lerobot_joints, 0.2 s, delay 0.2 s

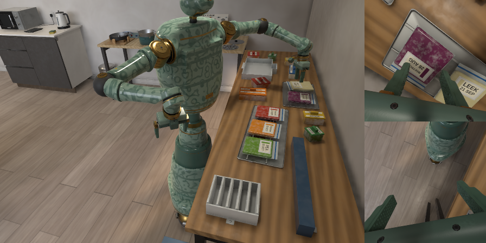R joints 51 83 -53 115 144 -124 100, 294 -397 1094, -31 15 -94, 42 91 0, 110. L joints 53 87 -68 80 118 -81 66, 360 606 1012, 7 -5 -100, -79 61 -8, 55. Torso joints 448. Base. Camera 972 -904 1702, -64 54 -55, 67 74 -6
{"right_j1.pos": 51.3, "right_j2.pos": 82.8, "right_j3.pos": -52.6, "right_j4.pos": 114.8, "right_j5.pos": 144.1, "right_j6.pos": -124.1, "right_j7.pos": 100.0, "right_grip.pos": 100, "left_j1.pos": 52.6, "left_j2.pos": 87.1, "left_j3.pos": -67.9, "left_j4.pos": 80.1, "left_j5.pos": 117.9, "left_j6.pos": -81.0, "left_j7.pos": 66.4, "left_grip.pos": 50, "t1.pos": 447.7, "forward.pos": 0.0, "left.pos": 0.0, "turn_left.pos": 0.0}

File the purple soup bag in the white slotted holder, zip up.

{"right_j1.pos": 51.3, "right_j2.pos": 82.8, "right_j3.pos": -52.6, "right_j4.pos": 114.8, "right_j5.pos": 144.1, "right_j6.pos": -124.1, "right_j7.pos": 100.0, "right_grip.pos": 100, "left_j1.pos": 47.8, "left_j2.pos": 84.1, "left_j3.pos": -70.4, "left_j4.pos": 77.5, "left_j5.pos": 114.5, "left_j6.pos": -71.3, "left_j7.pos": 62.5, "left_grip.pos": 97, "t1.pos": 447.7, "forward.pos": 0.0, "left.pos": 0.1, "turn_left.pos": 0.0}
